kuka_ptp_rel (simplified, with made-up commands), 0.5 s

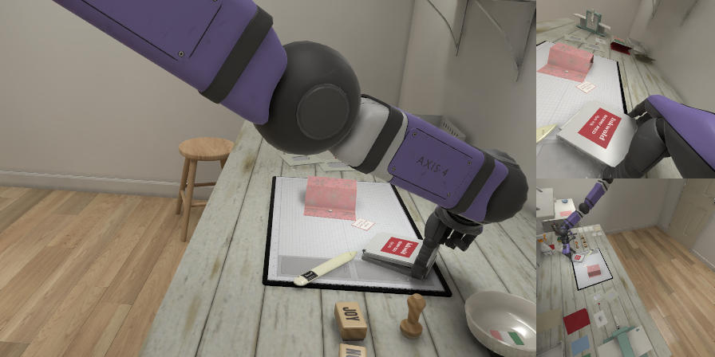R joints 47 49 25 -49 -42 6, 555 -324 30, -1 27 -96, 100 -6 -2, 53, tips 15 -3 122, 15 98 120, 7 32 71, -8 29 65, -17 31 58. Torso joints 350. Base. Camera -155 -371 434, 83 41 -39, 46 -89 4

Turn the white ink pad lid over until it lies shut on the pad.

PTP_REL {A1 -0.12, A2 1.11, A3 -3.71, A4 1.81, A5 1.77, A6 -2.54}
GRIP(37.8)
